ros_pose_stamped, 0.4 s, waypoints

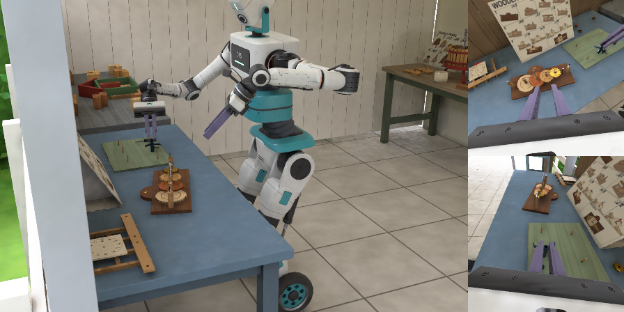R 541 24 68, 16 77 -62, 98 -21 0, 13. L 433 434 204, 60 -26 -75, -39 -92 0, 30. Base. Camera 962 2072 784, -33 -87 -36, -93 36 -1
right_pose: {position: {x: 0.5413, y: 0.0238, z: 0.0684}, orientation: {x: -0.700, y: -0.567, z: -0.336, w: 0.274}}
right_gripper: {position: 0.0126}
left_pose: {position: {x: 0.4329, y: 0.4342, z: 0.2036}, orientation: {x: 0.918, y: -0.186, z: 0.344, w: 0.070}}
left_gripper: {position: 0.0301}
base: {forward: 0.0000, left: 0.0000, turn_left: 0.000}

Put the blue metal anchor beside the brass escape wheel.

right_pose: {position: {x: 0.5416, y: 0.0272, z: 0.1095}, orientation: {x: -0.700, y: -0.567, z: -0.336, w: 0.274}}
right_gripper: {position: 0.0001}
